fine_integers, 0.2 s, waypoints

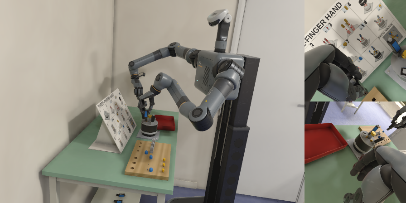R 428 -478 170, -1 0 -100, -18 98 0, 36, tips 17 20 123, 26 73 125, 6 73 124, -13 40 66. L 440 -28 211, -7 5 -100, -86 51 9, 12, tips 17 -32 123, 25 -59 125, 6 -60 124, -14 -43 56. Base. Camera 692 1313 679, -20 -94 -29, -98 18 8
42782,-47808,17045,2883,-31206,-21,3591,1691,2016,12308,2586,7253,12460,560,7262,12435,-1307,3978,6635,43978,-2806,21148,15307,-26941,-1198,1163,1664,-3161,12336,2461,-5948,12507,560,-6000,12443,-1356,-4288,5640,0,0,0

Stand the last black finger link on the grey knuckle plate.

42735,-47828,17082,2882,-31207,-31,3578,1703,2024,12309,2576,7249,12461,560,7247,12432,-1329,3991,6603,41633,-7431,23040,13807,-27570,-1737,13,1964,-5161,11636,2361,-4748,12006,560,-5200,12043,-1346,-4292,5632,5,0,-3
